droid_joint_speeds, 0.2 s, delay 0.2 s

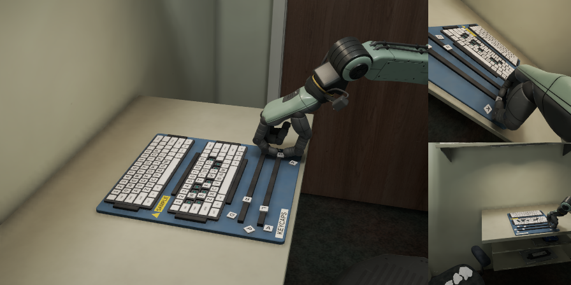R joints -61 -9 109 -22 -71 38, 339 346 15, 0 0 -100, 91 41 0, 2, tips 22 39 129, 24 69 130, 8 53 89, -13 48 79. Torso joints 728. Base. Camera -91 1157 537, 53 -70 -47, -80 -61 0

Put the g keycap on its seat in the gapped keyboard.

[0.05, 0.05, 0.06, 0.13, -0.02, -0.26, 1.00, 0.000, 0.000, 0.000, 0.000, -0.005, 0.000, 0.000, 0.000, -0.018, 0.000, 0.000, -0.009, 0.000, 0.000, 0.000, 0.00]
